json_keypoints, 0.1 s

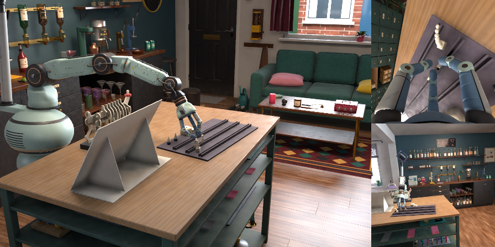R 74 -834 81, -8 -54 -84, 11 83 -54, 19, tips 0 -10 147, 19 10 147, -18 10 147. Base. Camera -1413 -1530 683, 85 43 -32, 45 -89 0
{"arm": {"points": [83.3, -769.8, 182.2, 71.8, -850.4, 92.0, 76.0, -818.3, 71.0], "thumb": [0.0, -9.9, 146.8], "index": [18.7, 10.5, 146.9], "middle": [-17.9, 10.2, 146.9]}, "base": [0.0, 0.0, 0.000]}

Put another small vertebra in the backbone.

{"arm": {"points": [84.2, -770.4, 177.2, 72.7, -851.0, 86.9, 76.9, -819.1, 66.0], "thumb": [0.0, -9.9, 146.3], "index": [19.0, 10.3, 146.9], "middle": [-17.7, 10.2, 146.9]}}
